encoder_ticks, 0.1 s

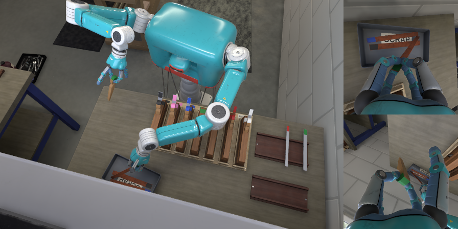R joints 117 62 -72 122 94 -99 10, 418 -175 292, 53 -15 -83, 27 96 0, 9, tips 0 -10 121, 76 0 122, 0 12 121, -75 0 122. L joints 90 29 -68 56 -102 67 9, 681 80 119, 45 -21 -87, 67 -56 48, 1, tips 0 7 122, 7 0 122, 0 -8 122, -7 0 122. Torso joints 391. Base. Camera 760 392 1126, -34 -26 -90, -50 86 -7
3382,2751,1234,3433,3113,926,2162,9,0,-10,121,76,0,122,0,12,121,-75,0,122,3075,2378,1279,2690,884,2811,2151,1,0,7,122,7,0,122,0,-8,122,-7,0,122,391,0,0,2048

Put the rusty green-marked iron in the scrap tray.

3381,2751,1234,3433,3113,926,2162,0,0,16,100,76,0,121,0,-28,79,-75,0,122,3042,2386,1276,2675,883,2782,2117,0,0,-3,116,-6,3,114,1,4,116,4,3,115,391,0,0,2048
